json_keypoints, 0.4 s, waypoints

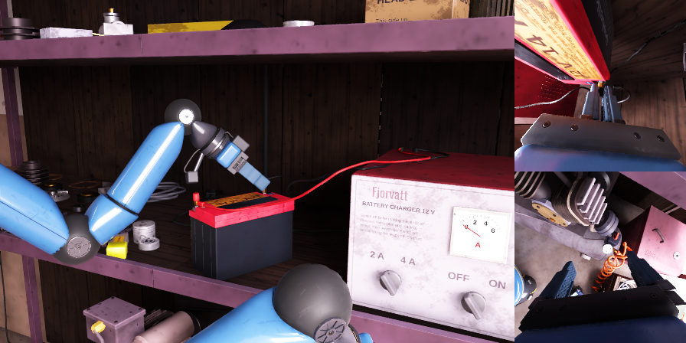R 671 -225 806, 40 28 -87, 90 -31 31, 94. L 730 286 982, 75 -5 -66, 7 100 0, 11. Camera 401 -655 1216, 32 93 -21, 95 -32 0
{"right": {"points": [622.9, -257.9, 910.7, 619.5, -207.1, 788.0, 722.0, -242.2, 823.6]}, "left": {"points": [640.2, 292.4, 1061.8, 731.0, 301.5, 982.4, 728.8, 270.9, 982.3]}}

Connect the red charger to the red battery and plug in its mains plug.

{"right": {"points": [622.7, -258.1, 910.5, 619.3, -207.2, 787.9, 721.7, -242.4, 823.5]}, "left": {"points": [640.4, 293.2, 1062.8, 732.3, 312.9, 983.8, 728.6, 261.4, 983.6]}}
